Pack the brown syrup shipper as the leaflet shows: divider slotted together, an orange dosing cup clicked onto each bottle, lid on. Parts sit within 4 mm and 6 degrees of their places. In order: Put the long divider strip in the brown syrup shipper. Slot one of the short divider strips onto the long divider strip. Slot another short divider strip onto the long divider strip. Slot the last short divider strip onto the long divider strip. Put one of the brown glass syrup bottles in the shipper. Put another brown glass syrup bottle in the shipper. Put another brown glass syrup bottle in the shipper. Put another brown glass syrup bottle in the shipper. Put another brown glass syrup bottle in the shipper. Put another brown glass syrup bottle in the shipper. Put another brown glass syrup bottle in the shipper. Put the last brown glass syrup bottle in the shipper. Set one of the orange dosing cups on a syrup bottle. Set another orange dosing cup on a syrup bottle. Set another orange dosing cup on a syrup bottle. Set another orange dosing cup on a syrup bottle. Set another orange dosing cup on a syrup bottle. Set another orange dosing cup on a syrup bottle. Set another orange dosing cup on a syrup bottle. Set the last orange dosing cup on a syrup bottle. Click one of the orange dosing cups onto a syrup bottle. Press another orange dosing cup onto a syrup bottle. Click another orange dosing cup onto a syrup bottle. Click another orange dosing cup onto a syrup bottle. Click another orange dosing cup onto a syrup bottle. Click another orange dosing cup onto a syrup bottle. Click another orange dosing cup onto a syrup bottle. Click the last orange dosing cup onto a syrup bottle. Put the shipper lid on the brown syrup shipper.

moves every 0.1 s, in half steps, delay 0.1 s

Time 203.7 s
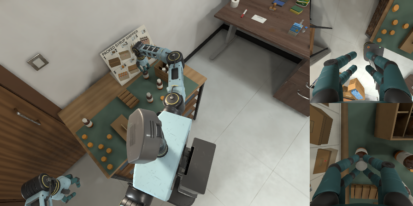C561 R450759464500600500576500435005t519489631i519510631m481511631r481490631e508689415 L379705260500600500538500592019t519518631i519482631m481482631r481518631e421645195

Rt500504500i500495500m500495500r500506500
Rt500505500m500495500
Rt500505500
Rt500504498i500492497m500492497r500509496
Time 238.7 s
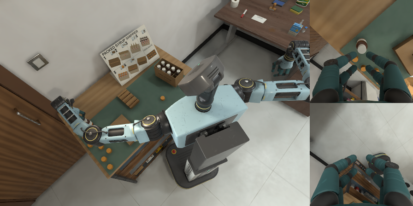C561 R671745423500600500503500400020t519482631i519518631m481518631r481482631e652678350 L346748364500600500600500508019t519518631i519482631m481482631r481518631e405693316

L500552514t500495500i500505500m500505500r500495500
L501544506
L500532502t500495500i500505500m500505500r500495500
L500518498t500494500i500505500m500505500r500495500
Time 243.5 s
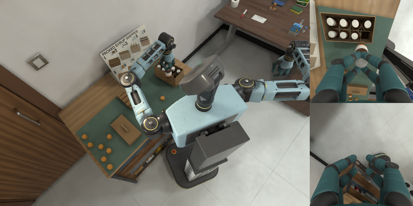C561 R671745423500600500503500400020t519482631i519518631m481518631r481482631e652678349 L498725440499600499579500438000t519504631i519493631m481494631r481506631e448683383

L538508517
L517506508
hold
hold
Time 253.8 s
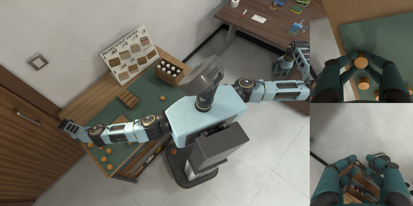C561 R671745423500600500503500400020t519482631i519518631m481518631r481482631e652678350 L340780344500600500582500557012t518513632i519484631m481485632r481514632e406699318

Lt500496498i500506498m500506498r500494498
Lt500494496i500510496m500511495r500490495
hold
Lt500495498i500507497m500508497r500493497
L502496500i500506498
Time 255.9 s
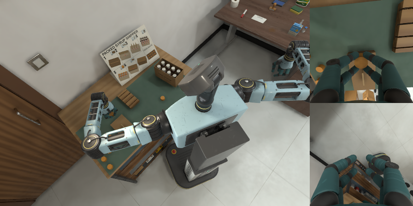C561 R671745423500600500503500400020t519482631i519518631m481518631r481482631e652678350 L397758376500600500577500564007t519511631i519487631m481487631r481512630e407687302

L613480562
L613480562500496498500t499495498i500507497m500508497r500492497e491520571
L611482562500496498500t499496498m500507497r500493497e494516580
L611482562502494498500t499495498m500508497r500492497
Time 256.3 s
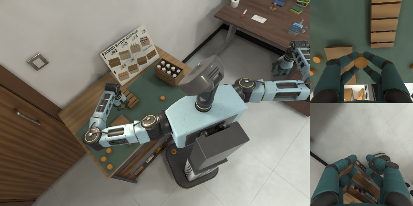C561 R671745423500600500503500400020t519482631i519518631m481518631r481482631e652678350 L418754388500600500575500566007t519511631i519487631m481487631r481512630e406691312

L611484562t500496498m500508497r500493497
L612484560500496498500t500496499i500506498m500507498r500494498
L612482560500496500500
L611482562500494500500
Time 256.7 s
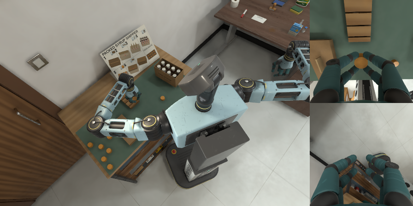C561 R671745423500600500503500400020t519482631i519518631m481518631r481482631e652678350 L438751399500600500573500568008t519511631i519487630m481487631r481512630e406695329

L611484562
L611484562502496498500
L610484560502496498500
L610484560502494498500t499495498i500507497m500508497r500492497
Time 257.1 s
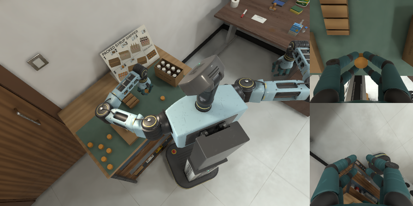C561 R671745423500600500503500400020t519482631i519518631m481518631r481482631e652678350 L459748411500600500571500570008t519511631i519487631m481487631r481512631e413698349

L610484560i500508497m500509497r500491497
L611486562502494500500t499494497m500510496
L611488562i500509497
L611488562502494498500
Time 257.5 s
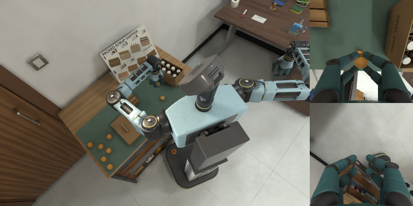C561 R671745423500600500503500400020t519482631i519518631m481518631r481482631e652678349 L479746422500600500569500573007t519511631i519487630m481487631r481512631e426699367

L610488560
L606490557502496498500
L594494552504496498500
L579500544
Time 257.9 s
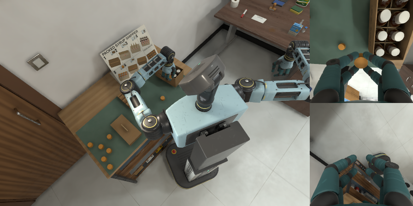C561 R671745423500600500503500400020t519482631i519518631m481518631r481482631e652678349 L499744433500600499567501575007t519511630i519487631m481487631r481512631e444697380

L555504531
L534508520502498500500
L515506510
Lt499496499i500507497m500508497r500493497
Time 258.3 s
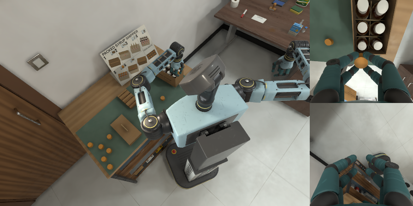C561 R671745423500600500503500400020t519482631i519518631m481518631r481482631e652678349 L512744440500600500565500576007t519511630i519487631m481487631r481512631e458696385

Li500505498m500507498r500494498
hold
Lt500496499
Li500506498m500507497
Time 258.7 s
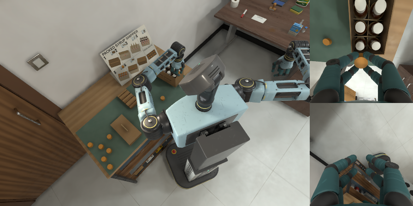C561 R671745423500600500503500400020t519482631i519518631m481518631r481482631e652678349 L512745440500600500565500576008t519511631i519487631m481487631r481512631e458696385

hold
hold
L497498494
hold
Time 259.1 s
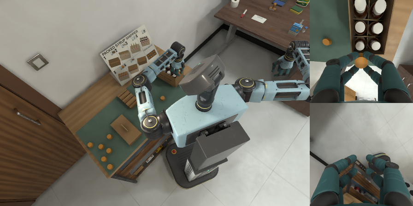C561 R671745423500600500503500400020t519482631i519518631m481518631r481482631e652678349 L512745440500600500565500576008t519511631i519487631m481487631r481512631e458696385

hold
hold
hold
L483510510498500496500
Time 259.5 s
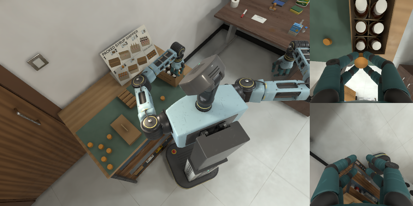C561 R671745423500600500503500400020t519482631i519518631m481518631r481482631e652678349 L512745440500600500565500576008t519511631i519487631m481487631r481512631e458696385

L467520520497500492500
L463528524495500489500
L472528517495500491500
L485524508
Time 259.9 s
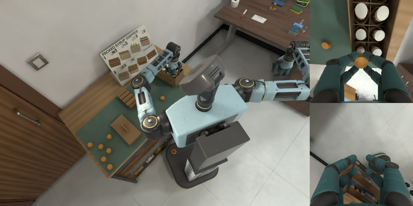C561 R671745423500600500503500400020t519482631i519518631m481518631r481482631e652678349 L507748444505600498565499576008t519511631i519487631m481487631r481512631e457697385

L494518501498500498500
L498516498
L500514496
L498514498
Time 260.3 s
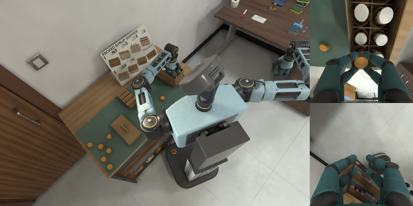C561 R671745423500600500503500400020t519482631i519518631m481518631r481482631e652678349 L506752444506600496565499576008t519511631i519487631m481487631r481512631e457699385

L498510498502500500500
L500506498504500502500
L500506496507500507500
L502506498509500509500t499495498i500507497m500508497r500492497
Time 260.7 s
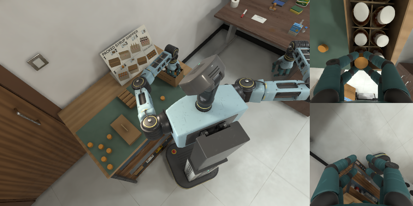C561 R671745423500600500503500400020t519482631i519518631m481518631r481482631e652678349 L506754445506600497565498576008t519511631i519487631m481487630r481512631e457700384

L500508498509500509500i500508497
L500508498505500507500t499494497m500509497r500491496
Li500508497
hold
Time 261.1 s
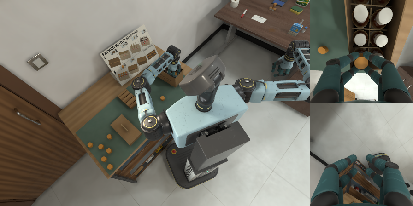C561 R671745423500600500503500400020t519482631i519518631m481518631r481482631e652678349 L507754444501600502565498576007t519511631i519487630m481488630r481512630e457699384

hold
L505490493
L514474488
L522464481
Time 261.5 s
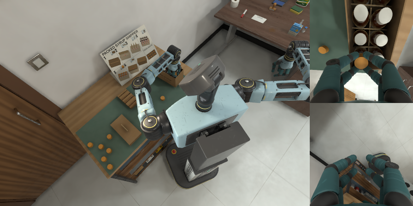C561 R671745423500600500503500400020t519482631i519518631m481518631r481482631e652678349 L507753444501600501565499576007t519511630i519487630m481488630r481512630e457699385

L529460473t499495498i500507497m500508497r500492497
L525468475i500508497m500509497
L516480482t499496499i500507498m500508498r500493498
L507490491t499497499i500505498m500506498r500494498
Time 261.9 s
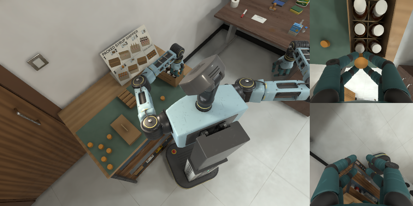C561 R671745423500600500503500400020t519482631i519518631m481518631r481482631e652678349 L512747441500600502565498576007t519511630i519487630m481487631r481512630e457697385

hold
Lr500494498
hold
hold
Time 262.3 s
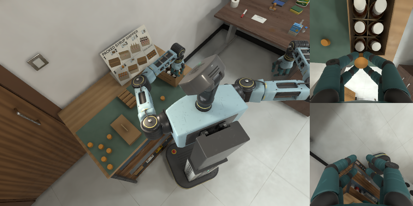C561 R671745423500600500503500400020t519482631i519518631m481518631r481482631e652678349 L512746440500600502565498576008t519511631i519487630m481487631r481512631e458696385

L483506506495500493500
L466514518488500484500
L461518522484500480500
L470518517484500480500
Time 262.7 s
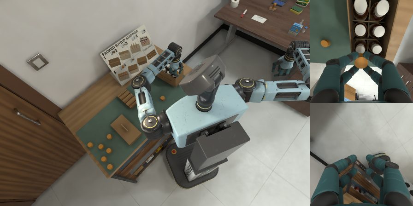C561 R671745423500600500503500400020t519482631i519518631m481518631r481482631e652678349 L508748443508600495565498576008t519511631i519487630m481487631r481512631e457698385

L483518508
L494516501497500494500
L498516496
L498518496
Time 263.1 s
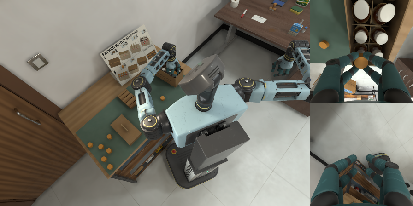C561 R671745423500600500503500400020t519482631i519518631m481518631r481482631e652678349 L507752444513599491565498576008t519511631i519487630m481487631r481512631e457700384

L498518498
L498514498502500502500
L500510498507500509500
L502510498512500516500t499495498i500507498m500507498r500492497
